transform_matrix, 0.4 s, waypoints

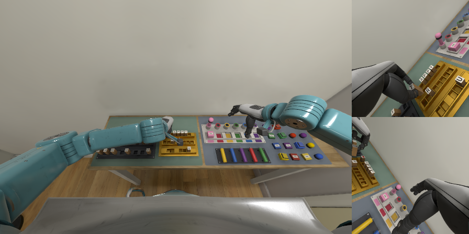R 399 -272 202, 0 -1 -100, 96 29 0, 96, tips 15 -12 123, 21 106 124, 4 106 125. L 397 35 125, 0 -1 -100, -98 17 0, 3, tips 15 -34 124, 16 -60 125, 7 -45 63. Base. Head 0 53. Camera 115 0 625, 61 0 -80, 0 -100 0
right matrix: -0.295 0.956 0.003 0.399 0.955 0.295 -0.006 -0.272 -0.007 0.001 -1.000 0.202; gripper: 0.096; thumb: 0.015 -0.012 0.123; index: 0.021 0.106 0.124; middle: 0.004 0.106 0.125
left matrix: -0.173 -0.985 -0.001 0.397 -0.985 0.173 -0.006 0.035 0.006 0.000 -1.000 0.125; gripper: 0.003; thumb: 0.015 -0.034 0.124; index: 0.016 -0.060 0.125; middle: 0.007 -0.045 0.063
base: 0.000 0.000 0.000
head: 0.001 0.920

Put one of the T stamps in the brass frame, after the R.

right matrix: -0.295 0.955 0.004 0.399 0.955 0.295 -0.005 -0.272 -0.006 0.002 -1.000 0.202
left matrix: 0.009 -1.000 0.005 0.397 -1.000 -0.009 -0.004 -0.002 0.005 -0.005 -1.000 0.082; gripper: 0.000; thumb: 0.016 -0.046 0.120; index: 0.017 -0.048 0.122; middle: 0.007 -0.045 0.062
